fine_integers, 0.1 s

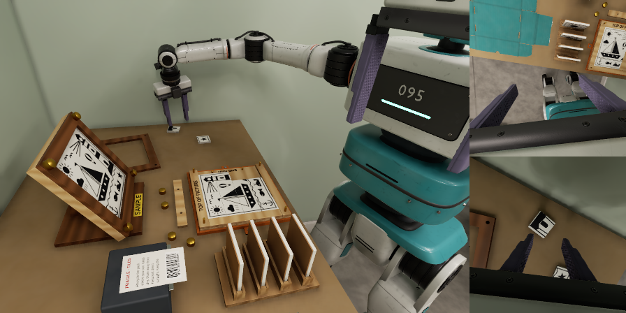R 363 -706 921, -14 -16 -98, -99 1 14, 59. L 358 105 1237, 0 0 -100, 0 -100 0, 128. Base. Camera 708 260 1391, -46 -71 -53, -85 52 5
36290,-70571,92091,20751,-20681,187,5924,35758,10492,123724,31394,23,27,12800,0,0,0

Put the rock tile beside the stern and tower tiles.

36975,-73686,90984,18853,-22188,1090,5924,35785,10478,123714,31402,22,11,12800,-1,0,-2
